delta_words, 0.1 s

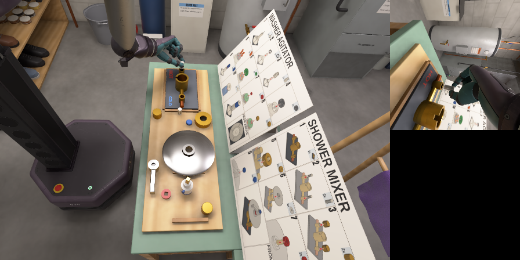R -1 579 665, 79 61 -10, 15 -3 99, 1, tips 16 36 124, 16 60 125, 6 45 63, -10 42 56, -22 42 51. Base. Camera 668, 7 84 53, 100 -9 0

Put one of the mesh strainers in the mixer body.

R down 10 near 1 tipaway 1 tipright 1 close 1t501512497i502490496m500500500r500499501l500500500 B500500500
